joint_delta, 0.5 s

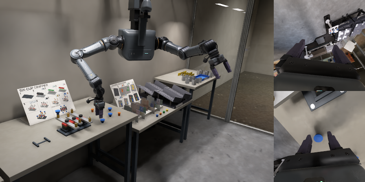R joints 30 73 -71 103 -54 -23 4, 306 -423 920, 0 0 -100, -96 -27 0, 54. L joints 78 8 -22 37 -18 -87 21, 807 307 1357, 43 37 -83, -9 93 36, 94. Torso joints 632. Base. Camera 1877 -743 1658, -88 36 -31, 36 93 5

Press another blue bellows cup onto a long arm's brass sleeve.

R493454494483505469515500 B500500500
